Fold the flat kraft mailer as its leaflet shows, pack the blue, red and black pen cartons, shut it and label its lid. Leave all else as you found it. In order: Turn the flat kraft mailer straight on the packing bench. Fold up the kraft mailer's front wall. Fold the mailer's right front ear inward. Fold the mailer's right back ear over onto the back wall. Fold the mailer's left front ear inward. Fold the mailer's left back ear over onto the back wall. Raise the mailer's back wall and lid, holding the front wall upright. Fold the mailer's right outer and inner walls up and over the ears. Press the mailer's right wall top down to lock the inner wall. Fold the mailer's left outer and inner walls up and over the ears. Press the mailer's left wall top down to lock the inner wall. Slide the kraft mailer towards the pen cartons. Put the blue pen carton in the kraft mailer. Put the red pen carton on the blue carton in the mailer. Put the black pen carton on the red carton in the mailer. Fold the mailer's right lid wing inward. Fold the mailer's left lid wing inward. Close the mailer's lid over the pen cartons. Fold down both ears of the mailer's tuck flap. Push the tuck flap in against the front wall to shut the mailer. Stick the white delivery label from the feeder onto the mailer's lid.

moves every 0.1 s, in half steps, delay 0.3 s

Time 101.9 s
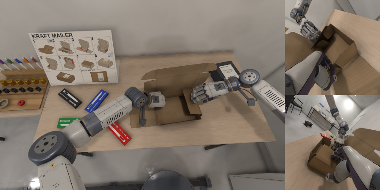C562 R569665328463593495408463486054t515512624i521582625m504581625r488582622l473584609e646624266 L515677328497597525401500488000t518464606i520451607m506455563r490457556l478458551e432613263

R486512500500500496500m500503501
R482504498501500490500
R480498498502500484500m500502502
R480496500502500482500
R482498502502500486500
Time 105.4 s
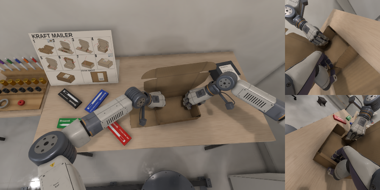C562 R565677326509600501401509485019t515531623i521563625m504566625r487566621l472564609e640619275 L515677328497597525401500488000t518464606i520451607m506455563r490457556l478458551e432613263

hold
Rt501510498i500494498m500498499
R503502504t502522493i500488496m500495498r500498500
R505502505t502523492m500494498
R506500503t502521493i500490497
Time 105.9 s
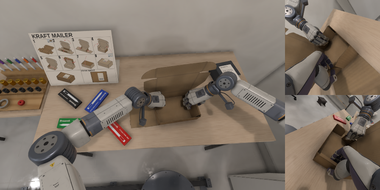C562 R564677326509600501401509485021t515529624i521564625m504565625r487566621l472562609e640619275 L515677328497597525401500488000t518464606i520451607m506455563r490457556l478458551e432613263

R502500502t501517494i499492498m500496500r500498500l501499500
R502500502t501516494i499490497m500497500r500498500
R504500502500500502500t501518493i499487496m501495499r500497499l500498500
R506498503500500504500t502519492i499486495m501494498l500497500
R505500505499500506500t502520491i499485494m501493497r500498499
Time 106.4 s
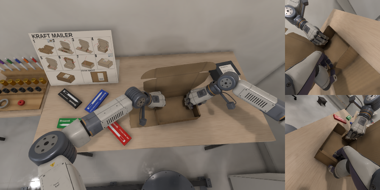C562 R566677327509600501402509485004t516539622i521558624m504559624r487564621l472561609e640619275 L515677328497597525401500488000t518464606i520451607m506455563r490457556l478458551e432613263

R505500505499500508500t502521491i499483494m500492497l500497500
R508500503498500514500t502522490i500482493m500491496
R510500503496500520500t503524489r500499500
R510500503495500526500t503525488i500480492m500490496l501497499
R511502505497500528500
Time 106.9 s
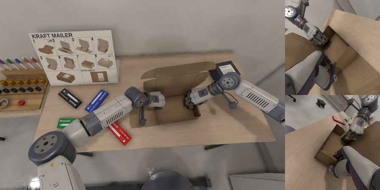C562 R567677327504600501401504485003t515540622i520558625m504559624r488561620l472559610e641620274 L515677328497597525401500488000t518464606i520451607m506455563r490457556l478458551e432613263

R512502503496500530500
R512500503494502532500
R510500503494502532500
R510502503494500532500
R510502503497500526500
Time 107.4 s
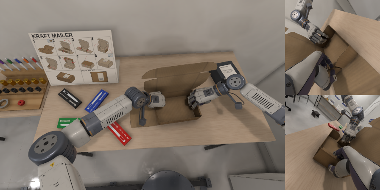C562 R568677327482598498403482485002t518540622i527557625m503558624r488560620l473560610e643624269 L515677328497597525401500488000t518464606i520451607m506455563r490457556l478458551e432613263

R507500505498502520500t500525488i492480490m501490495r500498500l501494498
R503496504500502502500
R500496502502502484500e509482509
R496498502505502472500m501492495r500498500l500496499
R494500499506500466500
